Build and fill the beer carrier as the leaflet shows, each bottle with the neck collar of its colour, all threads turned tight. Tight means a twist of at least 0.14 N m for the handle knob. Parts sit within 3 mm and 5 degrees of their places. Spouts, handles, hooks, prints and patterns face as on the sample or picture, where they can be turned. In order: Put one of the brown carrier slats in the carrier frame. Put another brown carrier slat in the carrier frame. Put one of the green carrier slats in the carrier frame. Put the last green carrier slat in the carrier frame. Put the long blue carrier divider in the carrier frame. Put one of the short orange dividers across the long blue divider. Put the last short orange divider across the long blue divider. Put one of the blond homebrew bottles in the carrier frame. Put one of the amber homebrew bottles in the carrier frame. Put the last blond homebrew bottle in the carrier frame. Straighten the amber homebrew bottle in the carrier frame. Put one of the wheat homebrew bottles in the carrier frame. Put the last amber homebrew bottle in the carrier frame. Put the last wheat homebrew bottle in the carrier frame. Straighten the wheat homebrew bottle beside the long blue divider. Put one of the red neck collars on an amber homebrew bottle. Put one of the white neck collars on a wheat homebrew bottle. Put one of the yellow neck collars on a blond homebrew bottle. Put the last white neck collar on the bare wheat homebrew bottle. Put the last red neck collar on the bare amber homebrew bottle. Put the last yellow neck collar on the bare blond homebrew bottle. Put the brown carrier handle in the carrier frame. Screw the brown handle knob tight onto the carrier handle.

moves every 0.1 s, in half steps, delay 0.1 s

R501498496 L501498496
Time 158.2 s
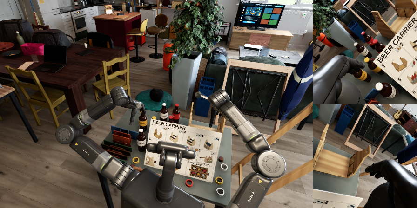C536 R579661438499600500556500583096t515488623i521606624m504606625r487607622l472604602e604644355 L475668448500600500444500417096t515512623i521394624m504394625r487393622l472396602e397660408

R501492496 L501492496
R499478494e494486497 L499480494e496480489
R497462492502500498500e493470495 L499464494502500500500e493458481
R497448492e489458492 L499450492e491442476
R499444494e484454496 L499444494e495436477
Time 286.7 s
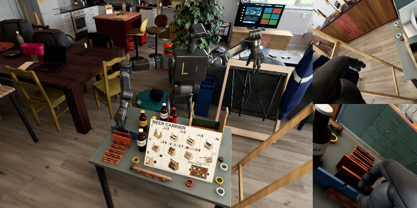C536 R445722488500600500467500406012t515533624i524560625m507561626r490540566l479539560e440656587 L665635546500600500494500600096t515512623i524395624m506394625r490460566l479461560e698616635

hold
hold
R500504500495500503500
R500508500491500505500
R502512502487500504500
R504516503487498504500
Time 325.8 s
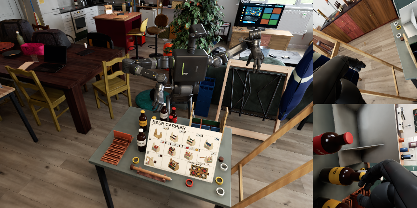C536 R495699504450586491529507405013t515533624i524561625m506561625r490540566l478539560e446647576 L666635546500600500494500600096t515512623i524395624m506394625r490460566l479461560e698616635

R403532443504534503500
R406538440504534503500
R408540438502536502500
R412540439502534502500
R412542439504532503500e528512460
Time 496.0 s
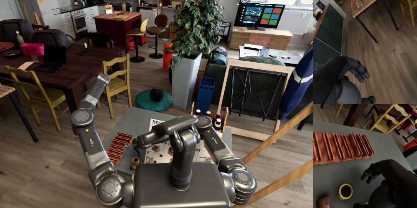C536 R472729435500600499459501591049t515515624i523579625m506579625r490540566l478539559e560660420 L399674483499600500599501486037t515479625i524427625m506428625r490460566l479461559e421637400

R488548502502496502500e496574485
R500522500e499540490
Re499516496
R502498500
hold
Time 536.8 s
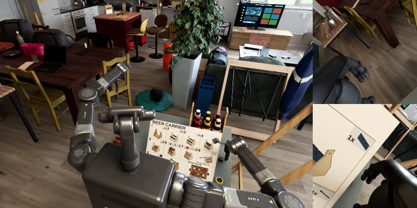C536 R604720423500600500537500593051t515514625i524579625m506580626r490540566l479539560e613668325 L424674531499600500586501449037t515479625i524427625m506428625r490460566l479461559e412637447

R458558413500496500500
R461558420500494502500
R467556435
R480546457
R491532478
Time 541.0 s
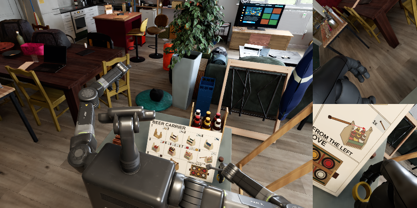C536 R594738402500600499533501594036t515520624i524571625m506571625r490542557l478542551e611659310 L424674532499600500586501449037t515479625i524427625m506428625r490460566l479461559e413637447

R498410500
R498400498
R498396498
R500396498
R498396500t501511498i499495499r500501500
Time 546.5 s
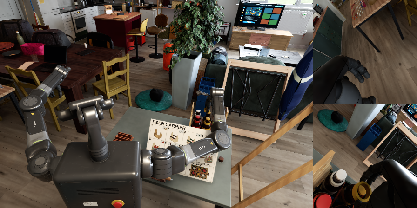C536 R589693501496600499523502597035t515521624i524571625m506571625r490543556l478542551e574668406 L331674509499600500599501485037t515479625i524427625m506428625r490460566l479461559e351637426

R511510510502502498500
Rt501509499i499495499m500496499
hold
hold
hold
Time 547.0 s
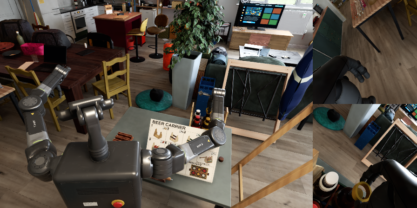C536 R594697506496600499525502597036t515520624i524571625m506571625r490543556l478542551e572669410 L331674509499600500599501485037t515479625i524427625m506428625r490460566l479461559e351637426

hold
hold
R496496497
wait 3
R499506496
R499516494
R499520494
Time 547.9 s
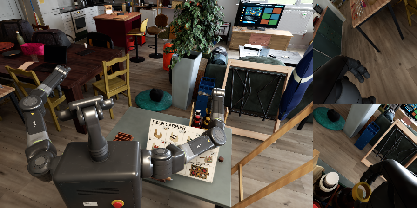C536 R594698506496600499525502597036t515520625i524571625m506571625r490543556l478542551e572669410 L331674509499600500599501484037t515479625i524427625m506428625r490460566l479461559e351637426

R498520498
R498522500
R498526500e501504494
R498528498
R499528496
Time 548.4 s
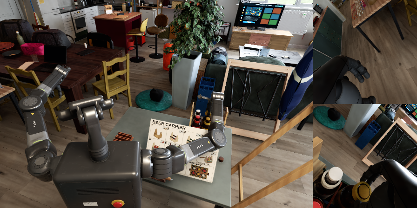C536 R594704506496600499525502597036t515520625i524571625m506571625r490543556l478542551e572671408 L331674509499600500599501485037t515479625i524427625m506428625r490460566l479461559e351637426

R498522498
R498514498t500510498m500497499
R498506498
hold
R498496498
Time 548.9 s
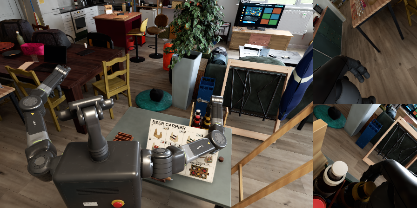C536 R594710506496600499526502597036t515521624i524571625m506571625r490543556l478542551e573673408 L331674509499600500599501484037t515479625i524427625m506428625r490460566l479461559e351637426

hold
Rt500507499i500496499
Rt500502500i500499500m500499500
Rt500499500i500501500m500501500
Rt500499500m500502500
Rt500498500i500502500m500502500
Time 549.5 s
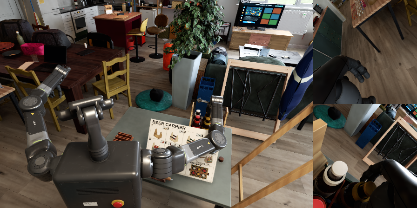C536 R594710506496600499526502597037t515520625i524572625m506572625r490543556l478542551e573673408 L331674509499600500599501484037t515479625i524427625m506428625r490460566l479461559e351637426

Rt500498500i500503500m500503500
Rt500495500i500506500m500506500r500499501l500499501
Rr500500503
Ri500504500r500498506l501498505
Rr500499503l501499504
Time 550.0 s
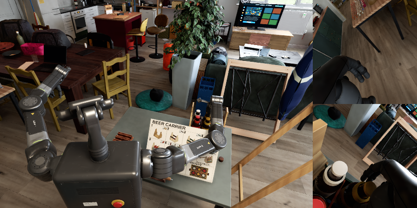C536 R594710506496600499526502597048t514515625i524578626m506578625r490542557l478541551e573673408 L331674509499600500599501484037t515479625i524427625m506428625r490460566l479461559e351637426

R498494498r500498506l501498504
R498476498l501499505
R498454498r500499505
R495432495502494500500r500500502
R491424491502484500500r500500501
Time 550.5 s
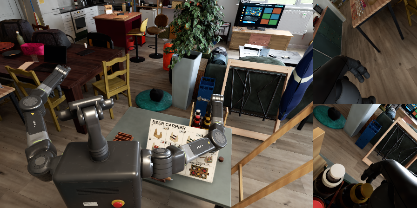C536 R594707506496600499526502597051t514514625i524579626m506579625r490540564l479538558e573671408 L331674509499600500599501484037t515479625i524427625m506428625r490460566l479461559e351637426

R484436486500474500500
R477456480500466500500
R470470473500460500500
R464472467500458500500
R457476461500460500500
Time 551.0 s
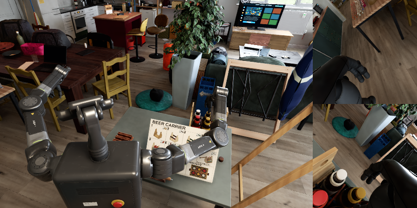C536 R590692502497600499501501600051t515514625i524579626m506579625r490540566l479539559e574667407 L331674509499600500599501485037t515479625i524427625m506428625r490460566l479461559e351637426

R454476457502462500500
R448476454502460500500
R446478452500460502500
R446480454500460502500
R446482454500460502500
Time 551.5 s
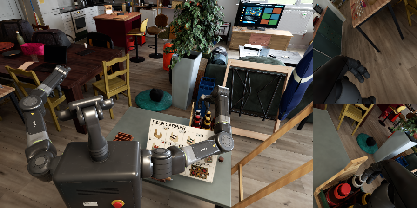C536 R578687491497600499465500594051t515514625i524579626m506579625r490540566l479539559e578667400 L331674509499600500599501485037t515479625i524427625m506428625r490460566l479461559e351637426

R446482454500462500500
R446482454500462500500
R444482451500460500500e508492485
R444482451500460502500
R445482449500460502500
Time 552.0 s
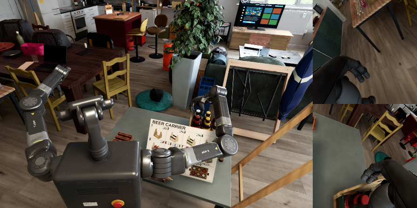C536 R564683480498600499435500576051t515514625i524579626m506579625r490540566l479539559e580667395 L331674509499600500599501484037t515479625i524427625m506428625r490460566l479461559e351637426

R447482450500460502500
R447482450500460500500
R447482448500460500500
R445482446500460500500
R446482444500462502500
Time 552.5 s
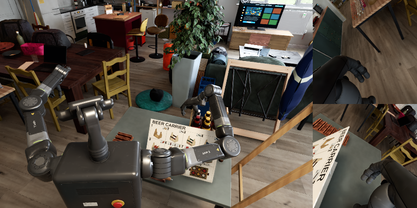C536 R550678467499600499412499547051t515514625i524579626m506579625r490540566l479539559e582666392 L331674509499600500599501484037t515479625i524427625m506428625r490460566l479461559e351637426

R444484441500460502500
R446488442500460500500
R449492446500460500500
R451498448500462502500
R451504448500460502500
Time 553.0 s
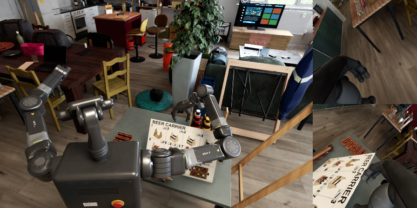C536 R537675454499600499401500516051t515514625i524579626m506579625r490540566l479539559e582666392 L331674509499600500599501484037t515479625i524427625m506428625r490460566l479461559e351637426

R451512450500460500500
R454520455500462500500
R454530457500462502500
R456538457500460502500e495514505
R459544460500460500500
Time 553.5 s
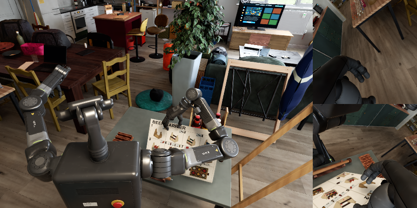C536 R523680441499600499403499476051t515514625i524579626m506579625r490540566l479539559e581670394 L331674509499600500599501484037t515479625i524427625m506428625r490460566l479461559e351637426

R459550462500460500500
R461550466502464500500
R475532478502476500500
hold
hold
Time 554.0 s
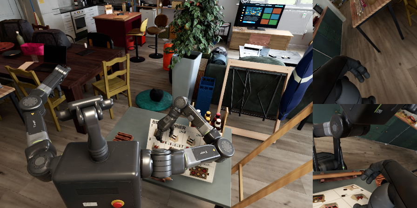C536 R514692432499600500415499447051t515514625i524579626m506579625r490540566l479539559e578675396 L331674509499600500599501484037t515479625i524427625m506428625r490460566l479461559e351637426

hold
R500498498
hold
R500500498
R502500498
hold
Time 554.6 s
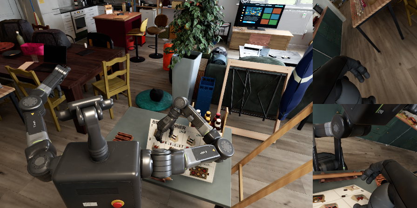C536 R514692432499600500415499447051t515514625i524579626m506579625r490540566l479539559e578675396 L331674509499600500599501485037t515479625i524427625m506428625r490460566l479461559e351637426

hold
hold
R482526483500484500500
R464552468500468500500
R453566459500460500500
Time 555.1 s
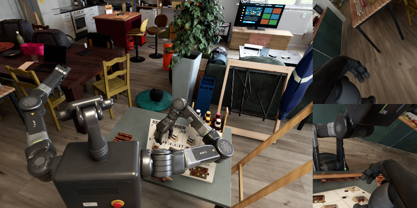C536 R512696430499600500420499440051t515514625i524579626m506579625r490540566l479539559e578676396 L331674509499600500599501484037t515479625i524427625m506428625r490460566l479461559e351637426

R453564459500460500500
R452568457500460500500
R452566457502460500500e474534523
R454568457502460500500e474526525
R457568459502462500500e468534524
